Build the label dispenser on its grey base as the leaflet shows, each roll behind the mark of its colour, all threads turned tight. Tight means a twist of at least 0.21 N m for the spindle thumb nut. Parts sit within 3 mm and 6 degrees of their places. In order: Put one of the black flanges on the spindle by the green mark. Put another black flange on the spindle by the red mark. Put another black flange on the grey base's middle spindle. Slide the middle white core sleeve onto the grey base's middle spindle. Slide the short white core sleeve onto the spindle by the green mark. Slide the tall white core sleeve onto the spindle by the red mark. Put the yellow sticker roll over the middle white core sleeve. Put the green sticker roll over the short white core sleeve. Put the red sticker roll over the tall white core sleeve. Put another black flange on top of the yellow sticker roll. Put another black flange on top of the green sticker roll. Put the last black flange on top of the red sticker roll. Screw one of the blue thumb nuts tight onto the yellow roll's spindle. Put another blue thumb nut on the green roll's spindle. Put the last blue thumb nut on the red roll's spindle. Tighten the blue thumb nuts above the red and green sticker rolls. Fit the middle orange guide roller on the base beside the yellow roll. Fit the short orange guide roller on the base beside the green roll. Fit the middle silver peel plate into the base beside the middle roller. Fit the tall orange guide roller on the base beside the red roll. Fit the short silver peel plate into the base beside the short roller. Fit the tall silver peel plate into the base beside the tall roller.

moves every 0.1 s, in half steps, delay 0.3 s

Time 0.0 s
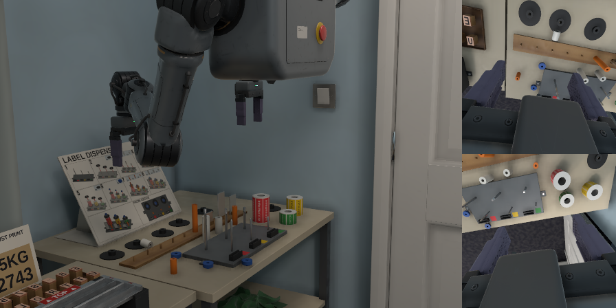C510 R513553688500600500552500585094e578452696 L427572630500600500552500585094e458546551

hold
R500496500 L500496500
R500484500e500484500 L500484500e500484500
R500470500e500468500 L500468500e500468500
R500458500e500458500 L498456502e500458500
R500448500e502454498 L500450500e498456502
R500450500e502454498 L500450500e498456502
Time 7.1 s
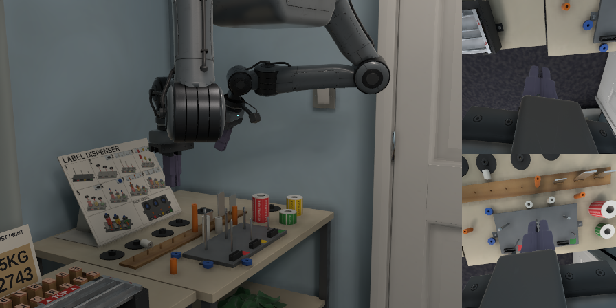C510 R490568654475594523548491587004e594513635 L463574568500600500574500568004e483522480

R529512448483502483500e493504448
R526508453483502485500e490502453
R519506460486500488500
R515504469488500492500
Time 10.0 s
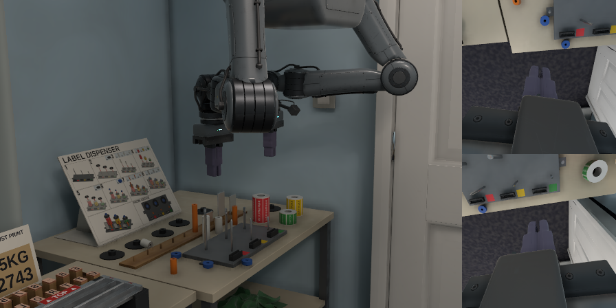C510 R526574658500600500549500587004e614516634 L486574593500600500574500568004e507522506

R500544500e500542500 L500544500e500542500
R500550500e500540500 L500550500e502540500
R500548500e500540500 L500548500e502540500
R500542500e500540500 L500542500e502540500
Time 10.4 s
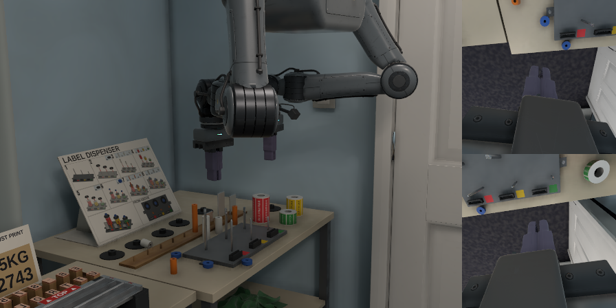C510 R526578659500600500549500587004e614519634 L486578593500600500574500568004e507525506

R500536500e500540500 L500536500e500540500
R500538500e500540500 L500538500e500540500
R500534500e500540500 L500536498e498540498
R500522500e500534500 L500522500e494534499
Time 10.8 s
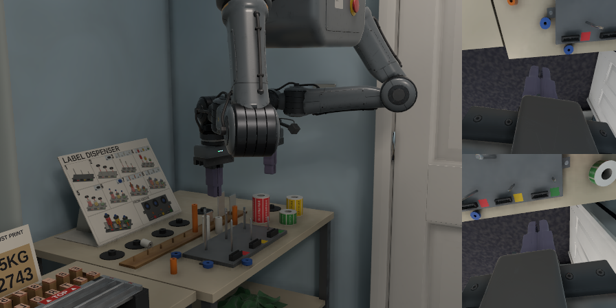C510 R526590659500600500549500587004e614530634 L486589594500600500574500568004e507536506

hold
hold
hold
hold
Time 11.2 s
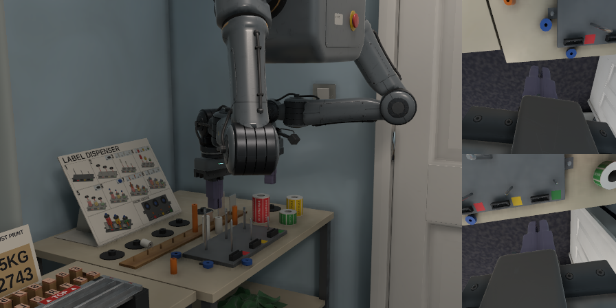C510 R526596659500600500549500587004e614537634 L487595593500600500574500568004e507543506

hold
R501506518500504500500 L500482500
R502510532500506500500 L500466502
R500506522 L498474502e511502504
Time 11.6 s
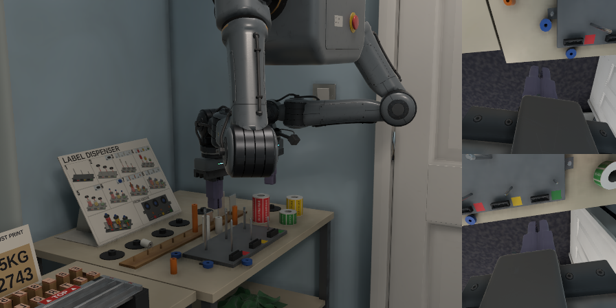C510 R526595659500600500549500587004e614537634 L486595594500600500574500568004e507543506

L498492500e538502506
L502500500e544502508
Le542500509
Le543500511
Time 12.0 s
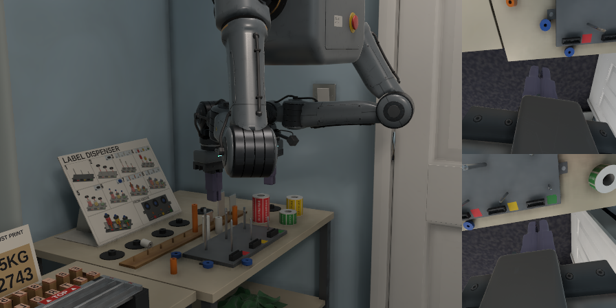C510 R526597663500600500552500586004e611538630 L486590594500600500574500568004e507543506

R502504510500502500537 L497498507502500500536e538502518
R504514546500510500500 L485490529507502503500e518510531
R504524581500516500500 L467486557513506506500e496518543
R505528595500518500500 L455504577516508507500e481520552
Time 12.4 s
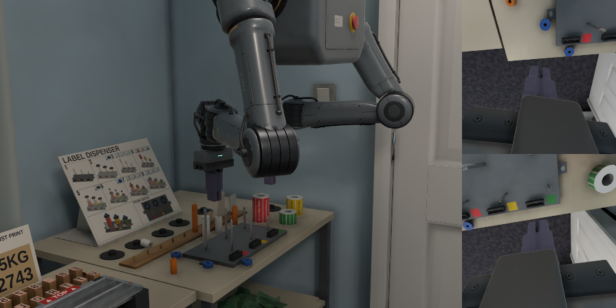C510 R527597663500600500552500586004e611538631 L486590594500600500574500568004e516543509

R507528596500518500500 L452528586518506507500
R509530598500518500500 L455538587516506507500
R509530598502518500500 L453540588511508506500
R507528598502520500500 L451542588507508505500
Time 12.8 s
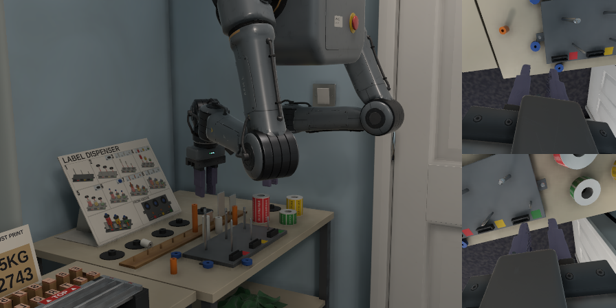C510 R528603683500600499563501578041e595543622 L478591610495599511577496564039e516547521

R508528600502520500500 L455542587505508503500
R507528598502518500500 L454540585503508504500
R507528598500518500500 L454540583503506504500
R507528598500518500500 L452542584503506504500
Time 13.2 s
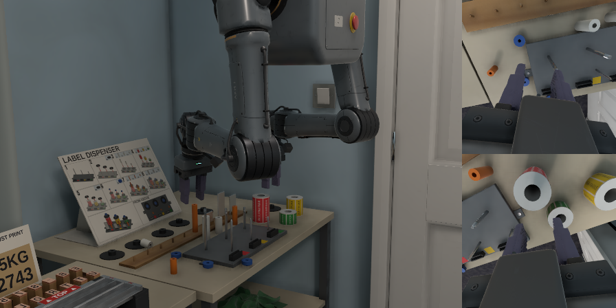C510 R530608701500600499572501569041e584547626 L469599626493598517580495560040e509550532

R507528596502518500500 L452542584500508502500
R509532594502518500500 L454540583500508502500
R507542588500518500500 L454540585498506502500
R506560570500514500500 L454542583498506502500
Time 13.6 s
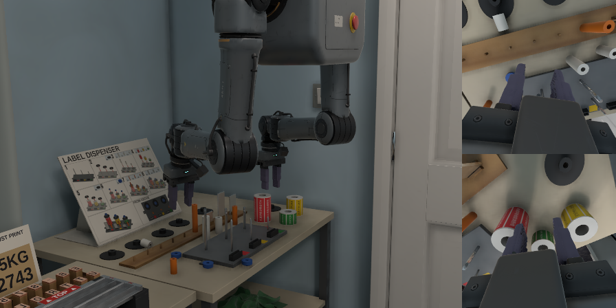C510 R532616726500600500582501557041e569551644 L457610647492598518584497555040e496550554

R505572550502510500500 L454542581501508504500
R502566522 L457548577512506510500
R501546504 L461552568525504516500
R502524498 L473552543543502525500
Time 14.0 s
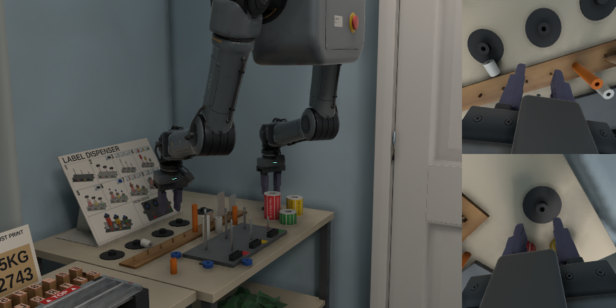C510 R533626741500600499587501549041e563550656 L448618664491598518586498551040e487544570

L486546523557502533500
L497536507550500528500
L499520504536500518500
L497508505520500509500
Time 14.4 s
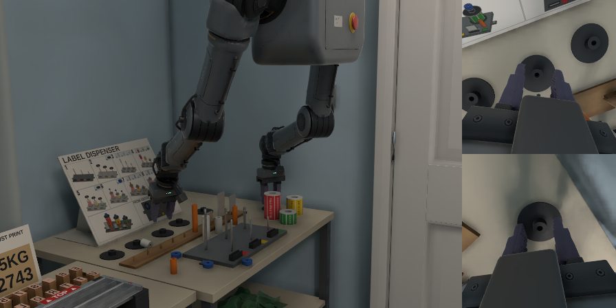C510 R533635742500600500588500548041e561549662 L440629678475585546588500548040e482539578

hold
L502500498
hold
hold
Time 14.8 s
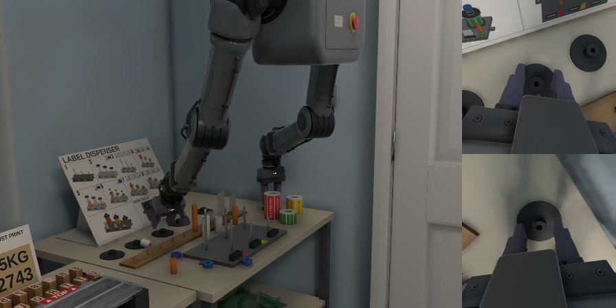C510 R533635742500600500588500548041e561549661 L440632678469574559588499548040e484541575

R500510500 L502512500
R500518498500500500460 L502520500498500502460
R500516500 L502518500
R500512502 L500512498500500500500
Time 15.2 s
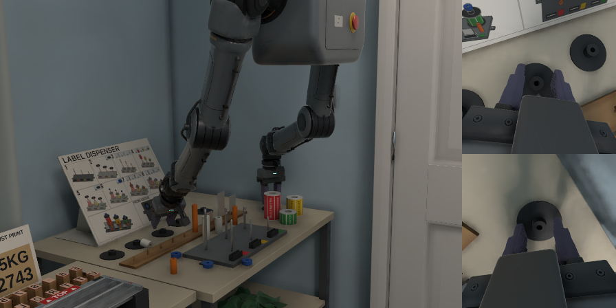C510 R533635742500600500588500548041e561549661 L440632678469574559588499548040e484541575

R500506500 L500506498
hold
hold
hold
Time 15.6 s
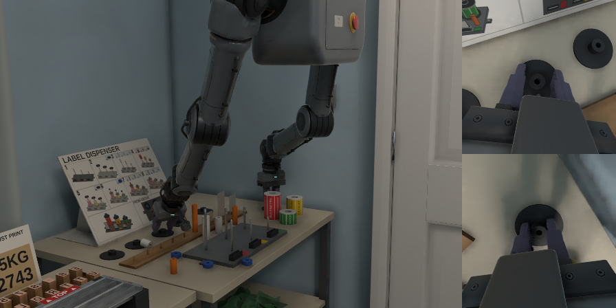C510 R533638742500600500588500548022e560549663 L440636678468574559588500548025e484539579

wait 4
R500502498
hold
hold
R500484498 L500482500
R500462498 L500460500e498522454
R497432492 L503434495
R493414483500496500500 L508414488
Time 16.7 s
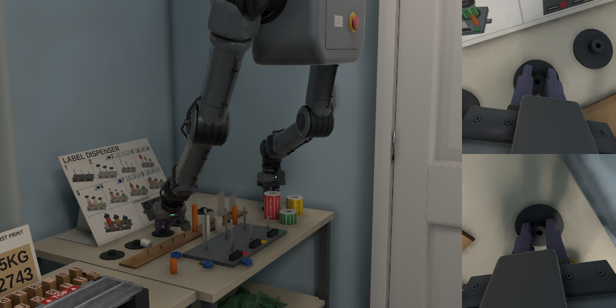C510 R533638742500600500588500548021e560549663 L440636678468574559588500548021e484539579

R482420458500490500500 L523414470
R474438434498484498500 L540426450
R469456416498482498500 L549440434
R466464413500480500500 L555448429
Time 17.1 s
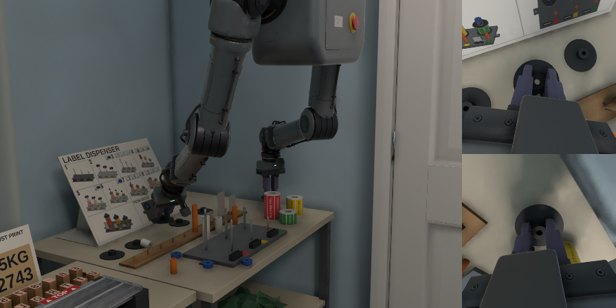C510 R532622739500600501587500550021e564551654 L441620676468575559588500548021e486547561

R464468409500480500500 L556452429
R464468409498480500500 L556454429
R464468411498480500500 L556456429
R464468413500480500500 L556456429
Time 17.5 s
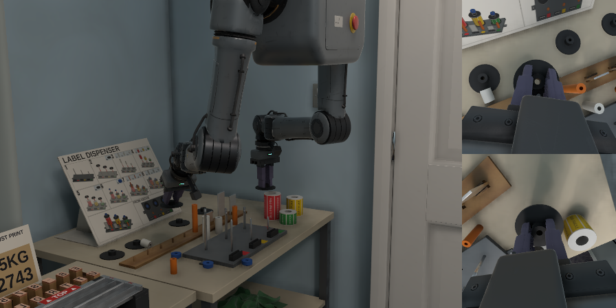C510 R525612721500600501579500561021e572551642 L453606662468574559588500547021e492550541

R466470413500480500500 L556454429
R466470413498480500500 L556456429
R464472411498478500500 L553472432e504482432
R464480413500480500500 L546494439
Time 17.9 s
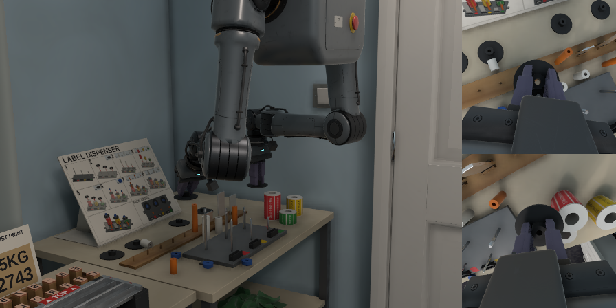C510 R517605701500600501569499573021e582549636 L465596646468574559588500548021e496549523

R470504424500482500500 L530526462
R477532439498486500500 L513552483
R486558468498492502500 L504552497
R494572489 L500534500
